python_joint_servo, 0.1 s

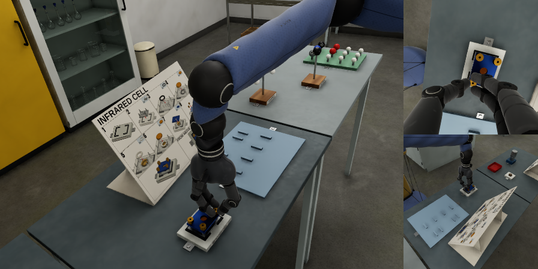R joints 99 -4 -102 73 -80 12 162, 794 232 55, 0 0 -100, 100 8 0, 0, tips 0 -12 177, 15 9 177, -15 11 178. Torso joints 622. Camera 491 718 684, 46 -69 -57, -86 -49 -10
arm.servo_j([1.722, -0.065, -1.781, 1.270, -1.400, 0.207, 2.832])
arm.gripper.move(0.000)
arm.move_thumb(0.000, -0.012, 0.177)
arm.move_index(0.015, 0.009, 0.177)
arm.move_middle(-0.015, 0.011, 0.178)
torso.move(0.622)

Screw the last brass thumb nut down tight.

arm.servo_j([1.736, -0.066, -1.803, 1.275, -1.380, 0.224, 2.833])
arm.move_thumb(0.000, -0.007, 0.174)
arm.move_index(0.015, 0.007, 0.177)
arm.move_middle(-0.015, 0.006, 0.176)
